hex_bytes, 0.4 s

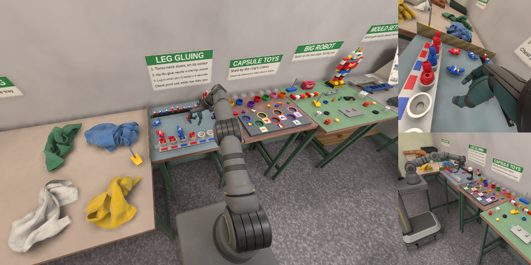R -25 585 599, -8 96 -28, -96 0 28, 21, tips 12 16 105, 13 62 105, 6 37 62. Base. Head -15 48. Camera 1442, 0 74 67, 100 0 0

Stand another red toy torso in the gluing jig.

8067FD7FE7FF7FF800BCE800800800800800800800800800AF07FF800800800
